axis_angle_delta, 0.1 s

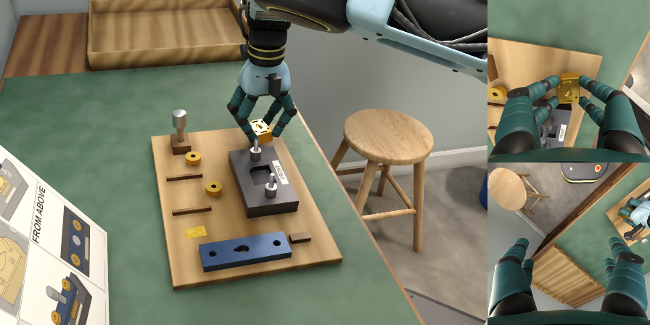R 500 -147 1115, 0 0 -100, 0 100 0, 112, tips 19 -66 131, 19 66 131, -19 66 131, -19 -66 131. L 467 99 849, 0 0 -100, -64 -77 0, 24, tips 19 20 130, 19 -21 130, -19 -22 131, -19 23 130. Camera 179 743 1334, 34 -70 -63, -88 -47 4

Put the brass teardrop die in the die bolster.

right position: -0.1 0.0 0.0; rotation: -0.15 -0.46 -0.87 0.1
left position: -1.2 2.1 5.0; rotation: 0.12 0.18 -0.98 3.6; gripper: 1.0; thumb: 0.0 -1.1 -0.4; index: 0.0 1.8 -0.7; middle: 0.0 1.9 -0.7; ring: 0.0 -2.0 -0.7
